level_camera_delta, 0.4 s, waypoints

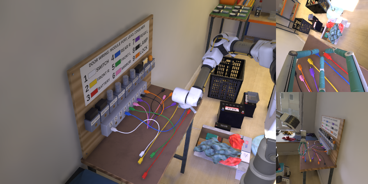R 328 972 1218, 38 72 58, -38 69 -61, 23, tips 0 -18 200, 15 9 200, -15 8 200. Base. Camera 1025, 0 58 82, 100 0 0

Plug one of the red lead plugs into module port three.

R490537503500499500496t500504500i497499500m503498500 B500500500
